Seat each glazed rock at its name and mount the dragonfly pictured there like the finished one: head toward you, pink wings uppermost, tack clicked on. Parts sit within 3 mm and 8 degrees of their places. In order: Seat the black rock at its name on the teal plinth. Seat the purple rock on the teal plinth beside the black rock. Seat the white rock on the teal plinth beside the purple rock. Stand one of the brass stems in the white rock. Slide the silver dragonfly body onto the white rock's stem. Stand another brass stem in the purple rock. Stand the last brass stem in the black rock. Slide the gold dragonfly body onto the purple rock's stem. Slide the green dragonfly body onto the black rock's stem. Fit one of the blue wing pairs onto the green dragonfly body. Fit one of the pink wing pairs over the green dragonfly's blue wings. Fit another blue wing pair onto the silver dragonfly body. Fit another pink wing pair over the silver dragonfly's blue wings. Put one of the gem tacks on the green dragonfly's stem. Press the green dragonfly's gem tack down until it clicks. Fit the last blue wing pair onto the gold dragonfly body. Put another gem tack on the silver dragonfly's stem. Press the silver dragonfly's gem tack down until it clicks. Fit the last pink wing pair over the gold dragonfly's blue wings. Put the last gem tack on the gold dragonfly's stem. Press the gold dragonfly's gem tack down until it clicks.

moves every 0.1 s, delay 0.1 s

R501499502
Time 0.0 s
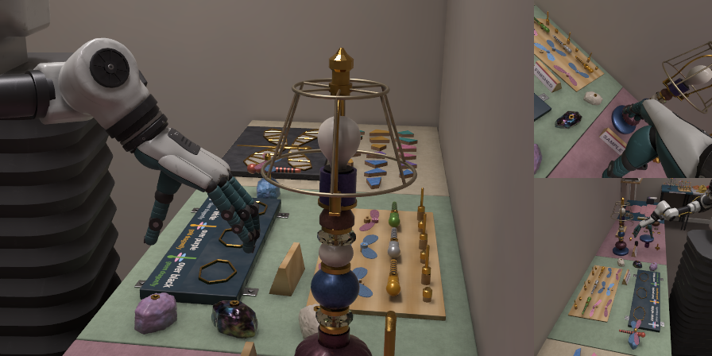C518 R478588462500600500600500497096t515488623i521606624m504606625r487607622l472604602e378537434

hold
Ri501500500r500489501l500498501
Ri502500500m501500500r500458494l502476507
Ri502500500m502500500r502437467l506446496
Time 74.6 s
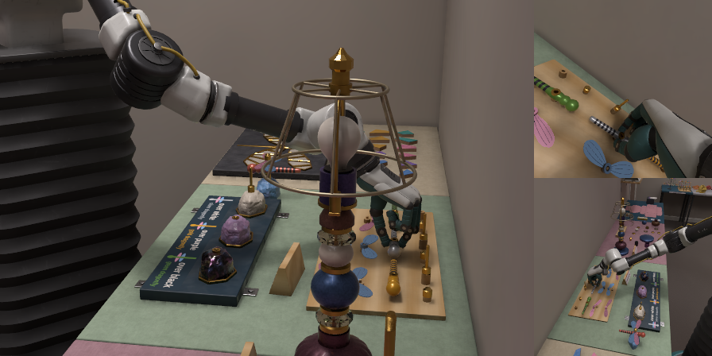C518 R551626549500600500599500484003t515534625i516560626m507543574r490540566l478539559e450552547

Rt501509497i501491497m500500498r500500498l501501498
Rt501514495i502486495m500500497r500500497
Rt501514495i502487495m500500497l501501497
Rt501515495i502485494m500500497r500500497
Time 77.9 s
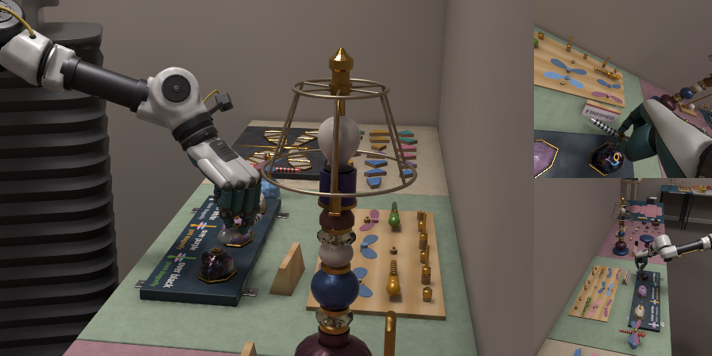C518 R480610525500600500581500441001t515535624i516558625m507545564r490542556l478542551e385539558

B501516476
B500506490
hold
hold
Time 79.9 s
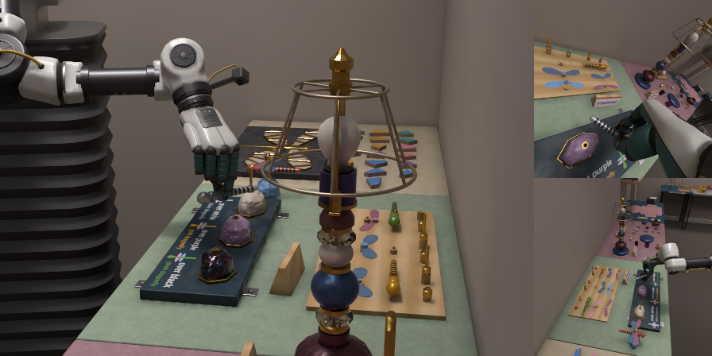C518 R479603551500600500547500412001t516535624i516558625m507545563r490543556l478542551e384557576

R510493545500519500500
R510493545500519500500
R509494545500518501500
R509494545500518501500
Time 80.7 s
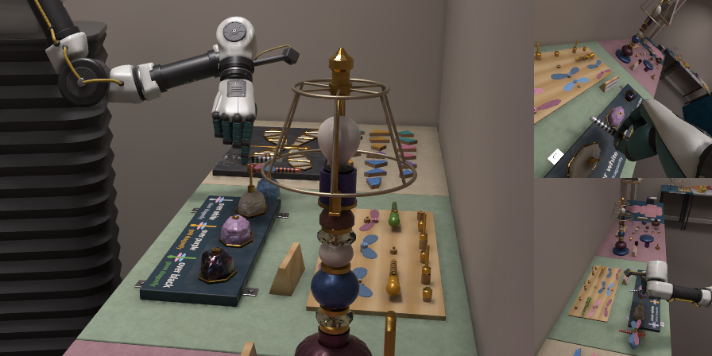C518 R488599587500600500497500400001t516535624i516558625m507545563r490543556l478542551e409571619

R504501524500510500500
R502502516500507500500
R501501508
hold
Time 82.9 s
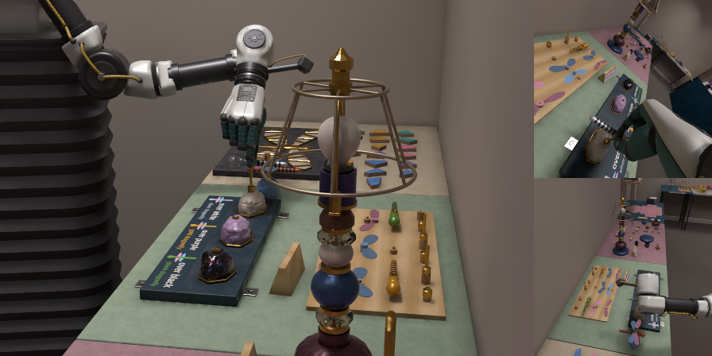C518 R490604596497600498484498401001t516535624i516558625m507545563r490543556l478542551e416569630

R499503501t501515495
hold
hold
hold
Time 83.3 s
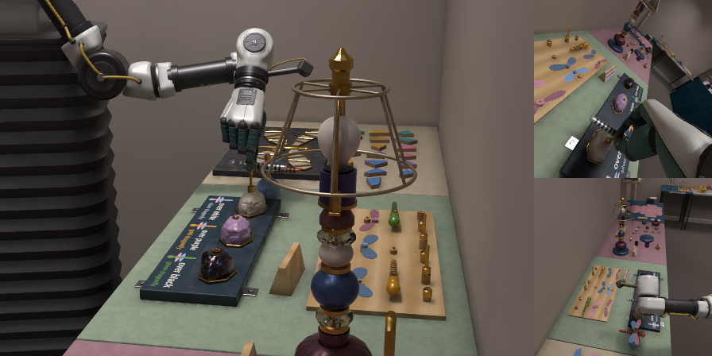C518 R490605596497600498484498401001t515535624i516558625m507545563r490543556l478542551e416569630

R499504501
R498510501
R498514501
R499513501
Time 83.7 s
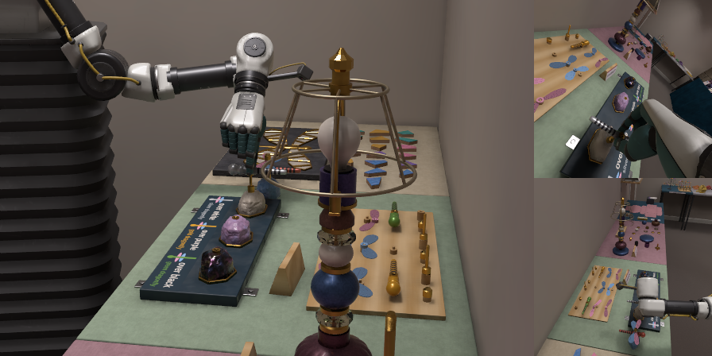C518 R490609596497600498484498401001t515535624i516558625m507545563r490543556l478542551e415569631

R499510501
R499507501t501511496i502489496
Rt500504499i500496499
Rt500499500i500501500
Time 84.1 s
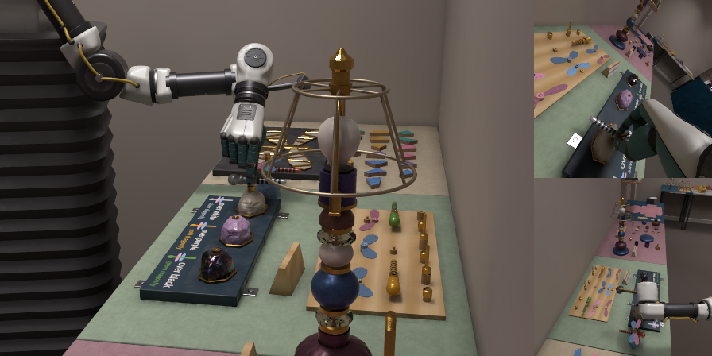C518 R490613596497600498484498401002t515535624i516558626m507545563r490543556l478542551e415569631

Rt500497500i500503500
Rt500495500i499505500
hold
Rt500498500m500500502r500499502l500499501
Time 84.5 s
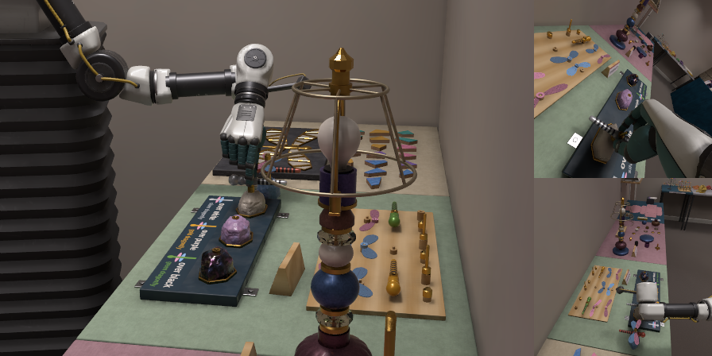C518 R490613596497600498484498401009t515530624i515563626m507545563r490543556l478542551e415569631

Rm500497504r500497503l501497503
Rm499499507r500498506l500499504
Rm499500504r500499504l500499503
Rm500500503r500500503l500501504
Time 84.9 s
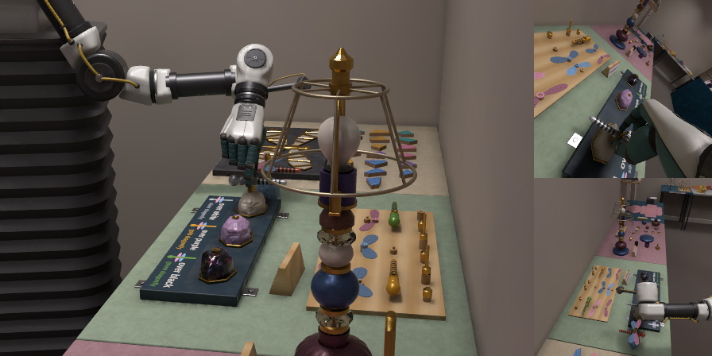C518 R490613596497600498484498401009t515530624i515564626m506543569r490540561l478540555e415569631

Rm500500502r500500502l501499504
Rm500500502r500500502l501499504
Rm500500502r500500502
R499495500m500500502r500500502
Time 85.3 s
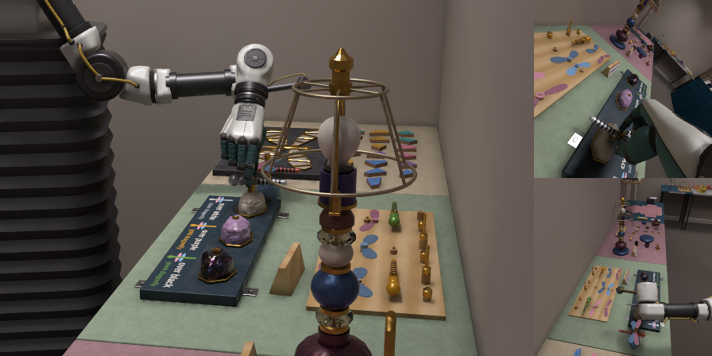C518 R490613596497600498484498401009t515530624i515564626m506543570r490540564l479539559e415569631

R499489500m500500502r500500502
R499482501m500500502
R499475501
R499473501m500501502
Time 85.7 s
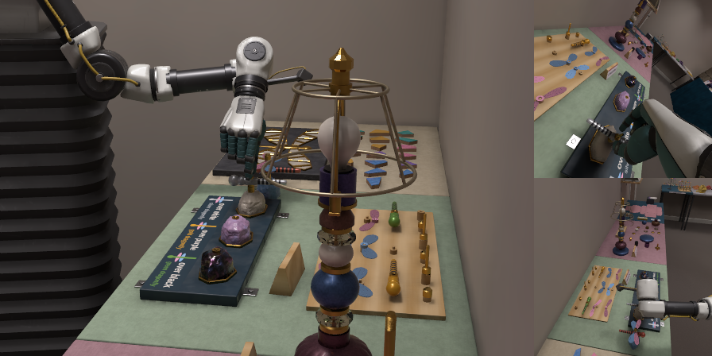C518 R490607596497600498484498401009t515530624i515564626m507542573r490540566l479539560e415569630

R500475501
R500482501
R499490500
hold
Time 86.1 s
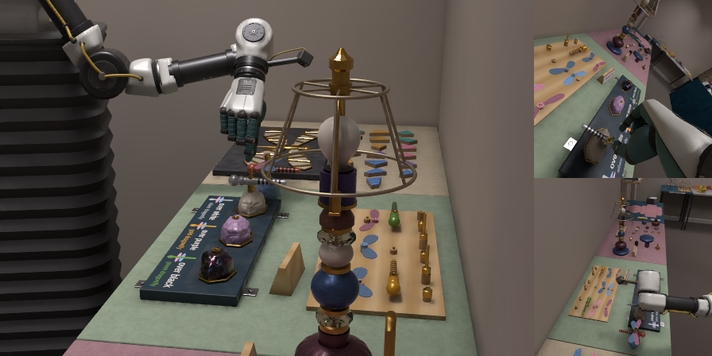C518 R490600596497600498484498401009t515530624i515564626m507543574r490540566l479539560e417568630

hold
hold
B500499501
B499495504
B497490508
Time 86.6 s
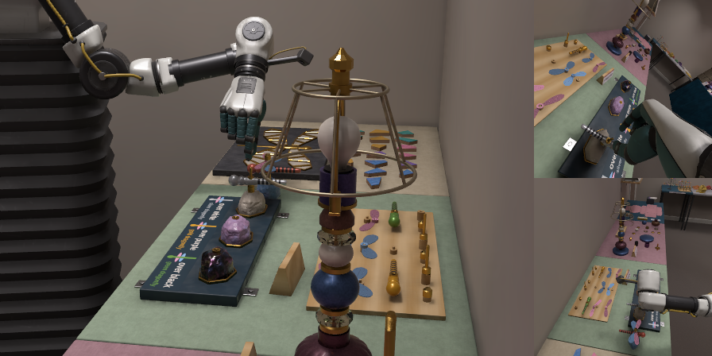C518 R490599596497600498484498401009t515530624i515564626m507544574r490540566l479539560e417568629

B495484512
B494479515
B494475519
B493471523
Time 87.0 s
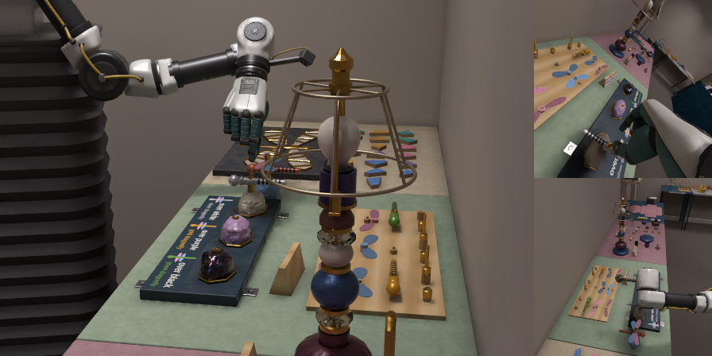C518 R492600593497600498488498401009t515530624i515564626m507544574r490540566l479539560e417568625

B492466526
B491463529
R499498501 B490459532
B489457533
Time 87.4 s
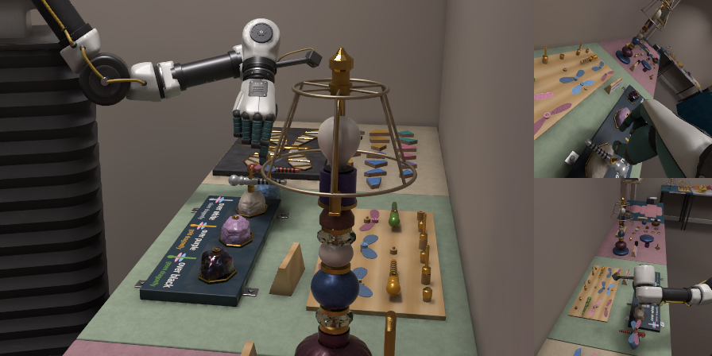C518 R497600588497600498497498400009t515530624i515564626m507544574r490540566l479539560e420568611

B489455534
B488453536
B488452537
B489453537
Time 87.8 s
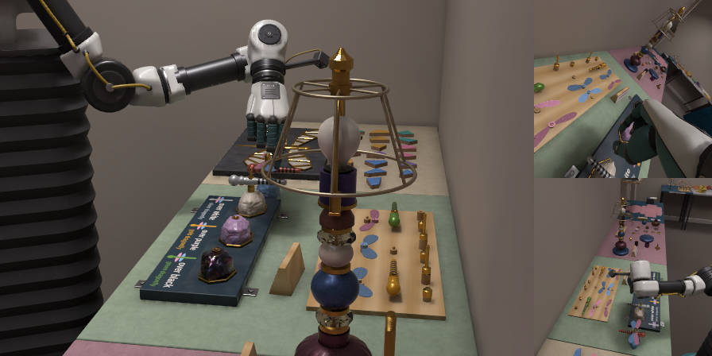C518 R503600582498600498507498400009t515530624i515564626m507544574r490540566l479539560e423568600

B489453537
B489454536
B489455534
B490458532
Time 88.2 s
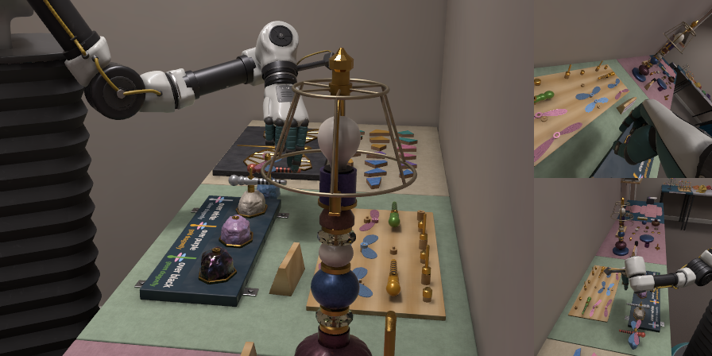C518 R511600576498600497519498402009t515530624i515564626m507544574r490540566l479539560e431568582

B490460531
B491464528
B492468525
B493472522
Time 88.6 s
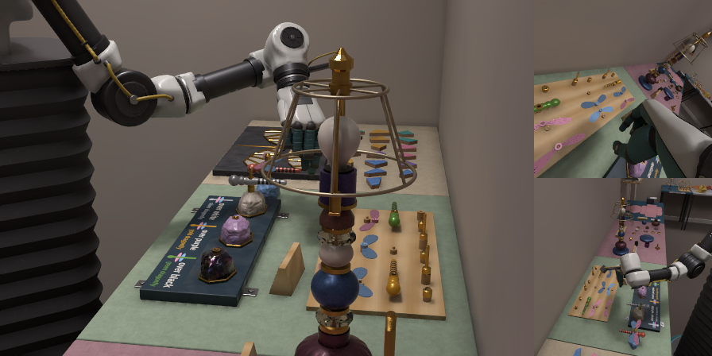C518 R517600572498600497528498404009t515530624i515564626m507544574r490540566l479539560e437568572

B493476519
B495481514
B496486511
B498491507
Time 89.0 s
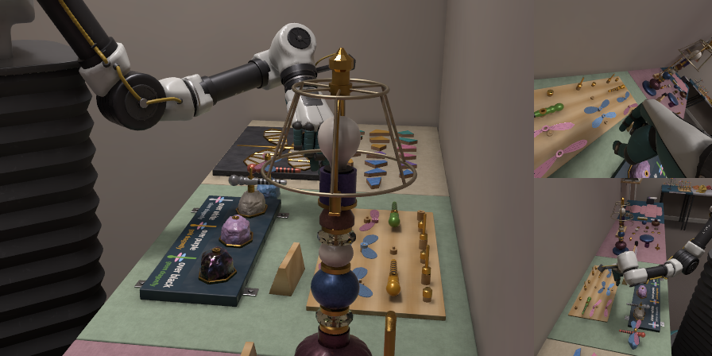C518 R521600570498600497532498405009t515530624i515564626m507544574r490540566l479539560e440568566

B499496503
hold
hold
hold
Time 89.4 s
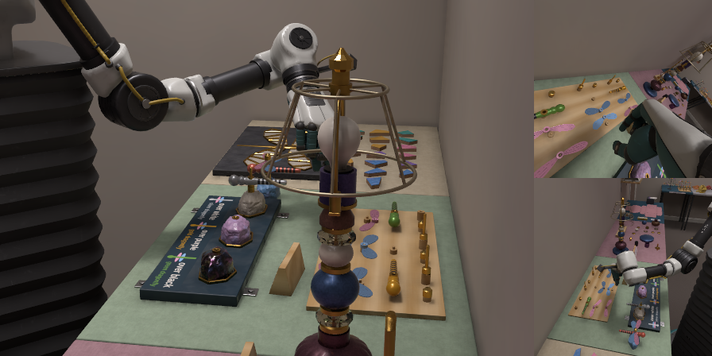C518 R521599571498600497533498406009t515530624i515564626m507544574r490540566l479539560e441568566

hold
R504496497501498499500t500496500i500503499
R510495496501496498500
R519496493502493496500i500503500
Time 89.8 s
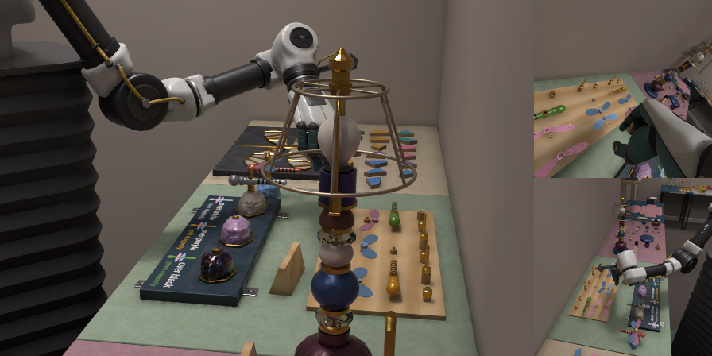C518 R523599569500600498535498406013t515527624i515566625m507544574r490540566l479539560e442568564

R526500491502490495500
R533504487503487494500
R538507485504485494500
R541509483505484493500
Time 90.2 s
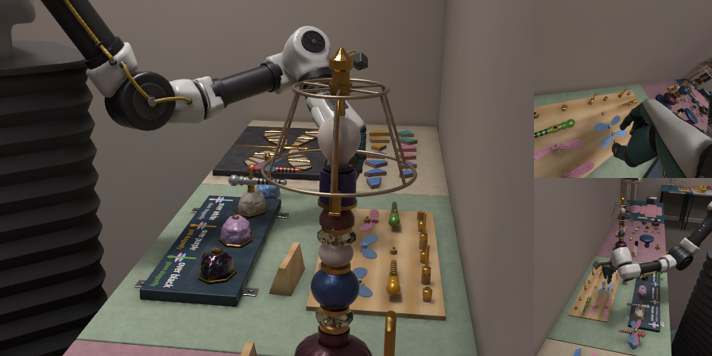C518 R534600566506600502548499412015t515526624i515568626m507544574r490540566l479539560e445567560

R542510483506484493500
R541511483506484493500
R541512484506485493500
R536512486506486494500
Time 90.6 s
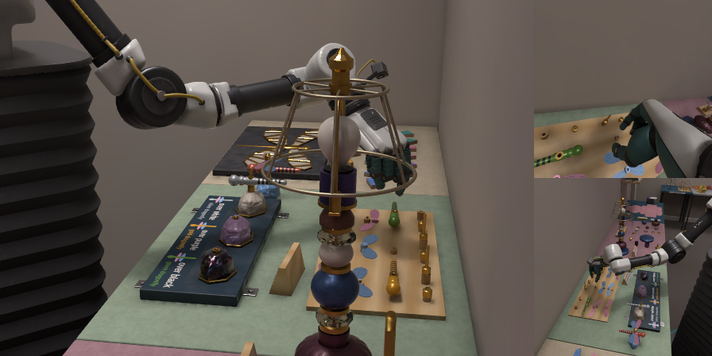C518 R554606558514598513568500427015t515526624i515568626m507544574r490540566l479539560e452563549

R529511489505489495500
R520510491504492496500
R512509495502495498500
R505504498501497499500
